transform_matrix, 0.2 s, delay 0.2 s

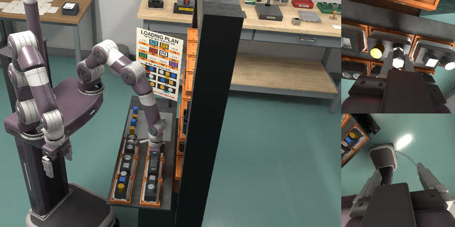R 274 -291 360, 0 1 -100, -1 -100 -1, 94. L 449 157 93, 0 1 -100, 42 -91 -1, 27. Base. Camera 1048 -1012 1399, -33 72 -60, 88 46 7
right matrix: 1.000 -0.009 0.000 0.274 -0.009 -1.000 0.008 -0.291 0.000 -0.008 -1.000 0.360; gripper: 0.094
left matrix: 0.906 0.422 -0.001 0.449 0.422 -0.906 0.006 0.157 0.002 -0.006 -1.000 0.093; gripper: 0.027
base: 0.000 0.000 0.000

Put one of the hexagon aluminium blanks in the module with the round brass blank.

right matrix: 1.000 -0.009 0.001 0.274 -0.009 -1.000 0.007 -0.291 0.001 -0.007 -1.000 0.360
left matrix: 0.906 0.422 -0.001 0.449 0.422 -0.906 0.006 0.157 0.002 -0.006 -1.000 0.086; gripper: 0.000
